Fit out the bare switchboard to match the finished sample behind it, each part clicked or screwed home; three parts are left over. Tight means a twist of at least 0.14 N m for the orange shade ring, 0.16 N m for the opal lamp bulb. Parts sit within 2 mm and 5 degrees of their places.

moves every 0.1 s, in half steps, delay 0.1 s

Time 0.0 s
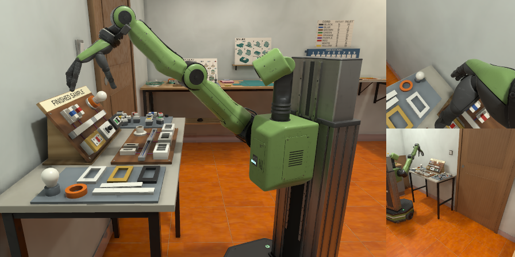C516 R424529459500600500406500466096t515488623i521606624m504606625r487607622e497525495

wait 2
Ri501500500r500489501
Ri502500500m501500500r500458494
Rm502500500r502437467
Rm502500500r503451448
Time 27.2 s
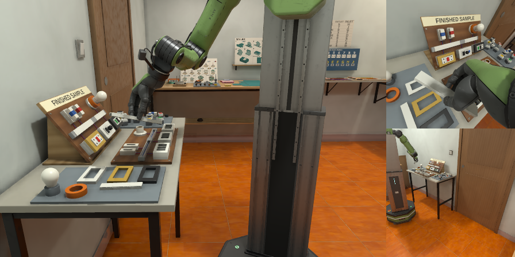C516 R456553466483593468440516579017t515532624i524565625m506565625r490543557e499509528

B450501481
B459501482
Rt504532485r500500499 B470501487
Rm499484492 B482500494
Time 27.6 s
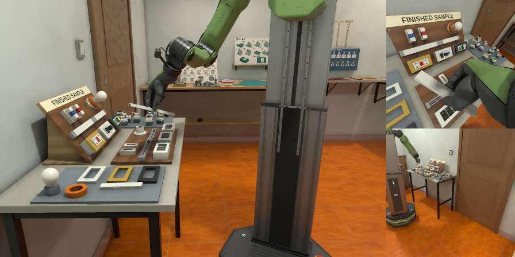C516 R463552493481593468445517582017t515533624i523565625m506565625r490543557e511509554

R498502494t504531486m499484493
Ri498484494
hold
hold
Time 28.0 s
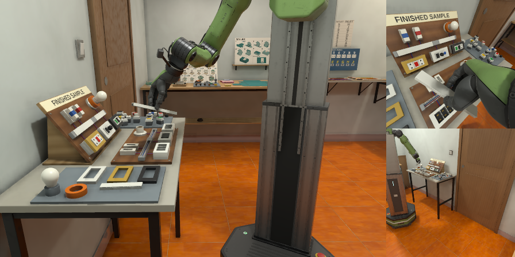C516 R464553495481593469445517582017t515532624i523565625m505565625r490543556e513509559

R502498503
Rt503532485i499483494
hold
hold
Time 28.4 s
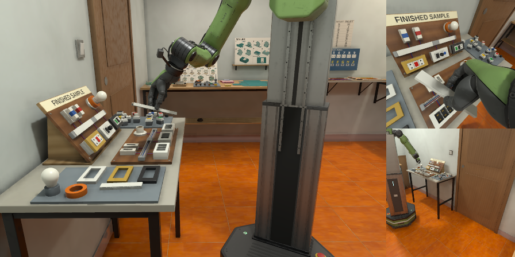C516 R464553496481593469446517582017t515532624i524565625m505565625r490543556e513509558

hold
R500506500e500508500
R501520502e500522500
R500538500e500536500
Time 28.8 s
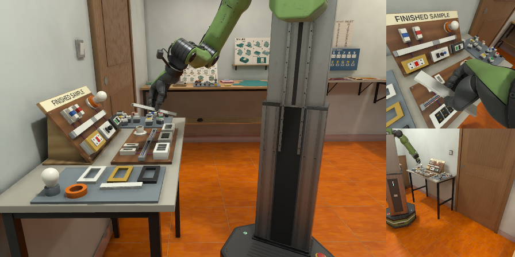C516 R464554495481593469446517582017t515532624i524565625m505565625r490543556e513510558

R502550499e503544501
R502556499e504546499
R502550499e502546499
R502544499t503531486e502544499
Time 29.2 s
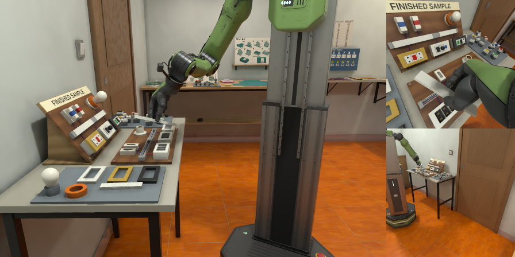C516 R464565496481593469446517582017t515532624i524565625m505565625r490543556e513519559

R502540499e499544498
R501530497e497540499
R499514498
hold
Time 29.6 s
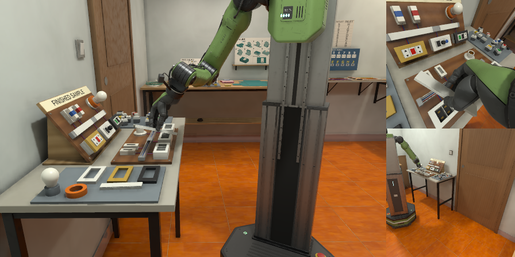C516 R464573495481593469445517582017t515532624i524565625m505565625r490543556e513528558

hold
hold
hold
R494500502506486501500
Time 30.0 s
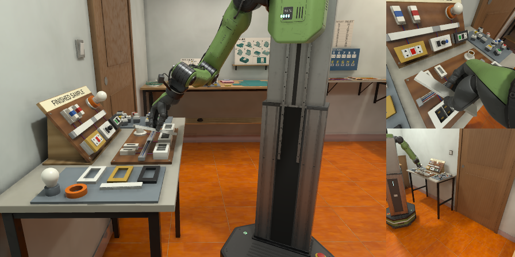C516 R464572495481593469445517582017t515532624i524565625m505565625r490543556e513529558

R486500505508472502500
R480500506512460504500
R478500507515454504500
R478498510518450505500
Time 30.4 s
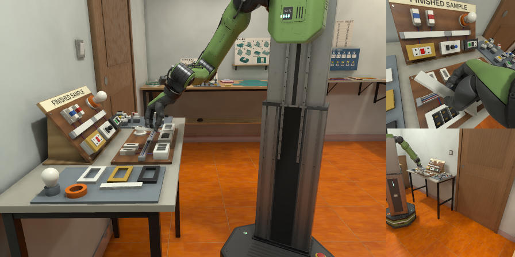C516 R461573496486595472428510568017t515532624i524565625m505565625r490543556e511526562

R480498509521450505500
R482498510521452505500
R483500511521454505500
R485504510521456505500
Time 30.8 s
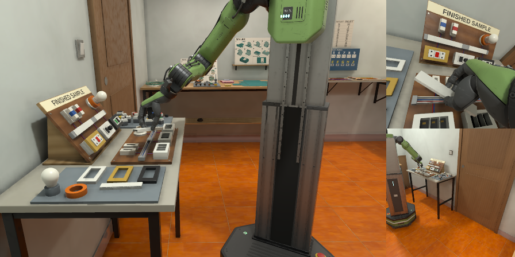C516 R457573499491598483408498538017t515532624i524565625m505565625r490543556e507520568

R485508510519458504500
R488516511518462502500
R490528510516466501500
R492542506511476498500t505531486
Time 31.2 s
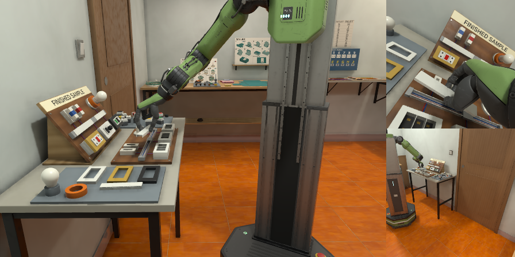C516 R454576502492600495401492507017t515532624i524565625m505565625r490543556e504515573

R495554503504488495500
R497556502500496493500
R498550501498498494500
R500530500
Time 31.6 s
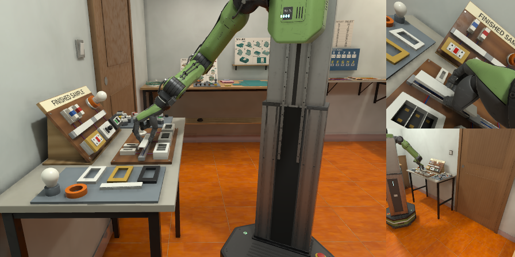C516 R453587503496600497400496498017t516532624i524565625m505565625r490543556e508519571

hold
hold
hold
hold
R498502501504500499500
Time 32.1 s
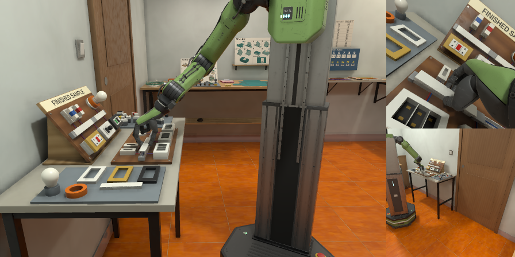C516 R453589503497600497400497498017t516532624i524565625m505565625r490543556e509521570

R497504499
R499504498504500499500
R500506500
R500508500500500500500
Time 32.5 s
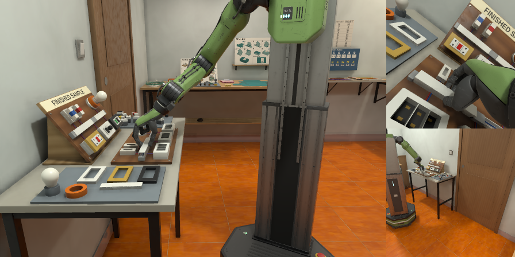C516 R453590503498600500400498498017t516532624i524565625m505565625r490543556e509522569

R500508500
R500508500500500500500
R500508500
R500504500500500500500
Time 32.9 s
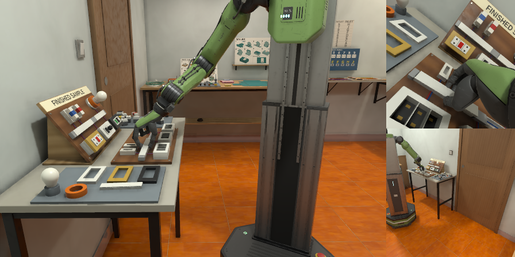C516 R452592503499600500400499497017t516532624i524565625m505564625r490543556e510522568

hold
hold
R500496500t503531486m500484493
R502488499
R501490497
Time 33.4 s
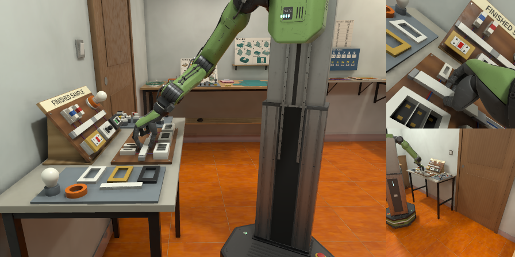C516 R453591503498600500400498497017t516532624i524565625m506564625r490543556e510522568

R501498497500500500500
R501502497
R500506500
R500508500
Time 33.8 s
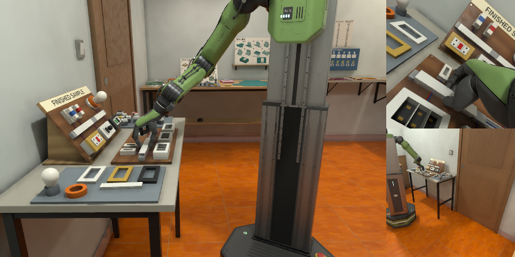C516 R453591503498600500400498497017t516532624i524565625m506565625r490543556e510522568

R500508500499500498500
R500506500
hold
hold
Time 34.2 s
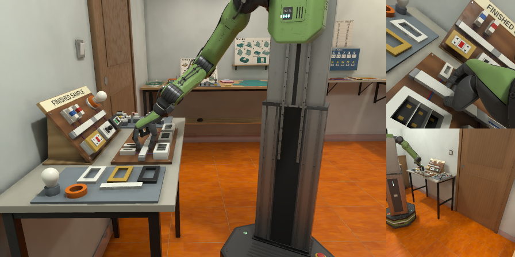C516 R453593503499600499400499498017t516532624i524565625m506565625r490543556e510523568

R500508500
R500516500
R500522500501500497500
R500528500
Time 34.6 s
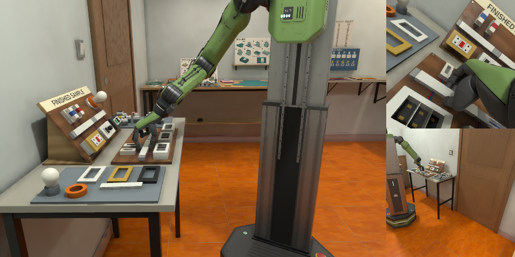C516 R452593502499600499400499497017t515532624i524565625m506564625r490543556e510523567

R501528502
R499526503t504534484i497483494
R499518503
R501508502t505535484i497482494m499484493
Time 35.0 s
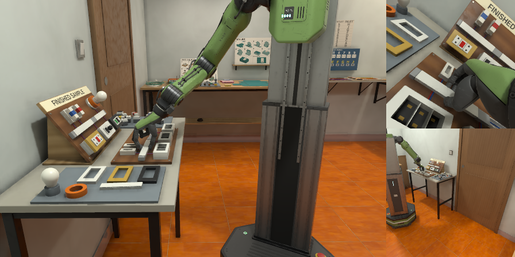C516 R452593502499600499400499497017t515532624i523564625m506564624r490543556e510523567

R501500502502500499500
R501494502500500500500
R503494501
Rt503533485i498483494m500484493
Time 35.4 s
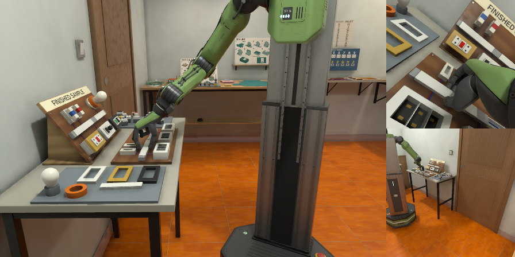C516 R452593503499600499400499497017t515532624i523564625m505564625r490543556e510523568

Rt503531486i499484494m500485493
R502496499
Rt502523491i499488496m499489495
R502498499t500508498i498496499m500496499
R502502499t500499500i499501500m500501500
Rt500498500i499502500m500502500
R502494499t500497500i500503500m500503500
R503464498501502504500t500497500i500503500m500503500
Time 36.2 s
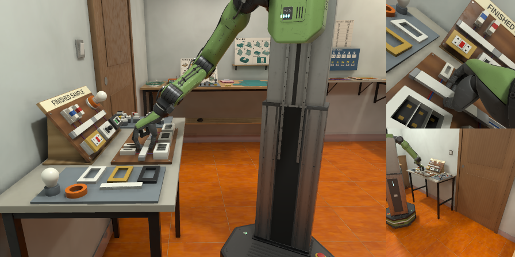C516 R452593502499600499400499497022t515530624i523567626m506566625r490543556e510523568

R503434498501502509500
R499418498503502512500t500497500i500501500m500501500r500498504
R487414499505504514500i500499500r500497506
R457420501509508516500r500498506
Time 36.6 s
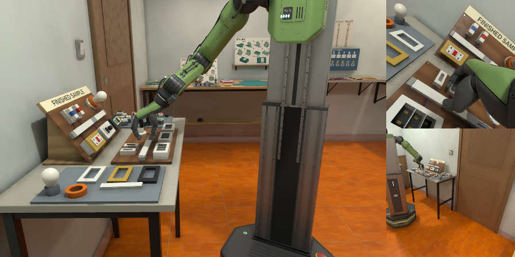C516 R452580502493600500400493498028t515527624i523569626m506569625r490542557e506517571

R425428503512514518500r500500506
R403434503512520518500
R395436506510524515500
R394432507508530512500r500500501
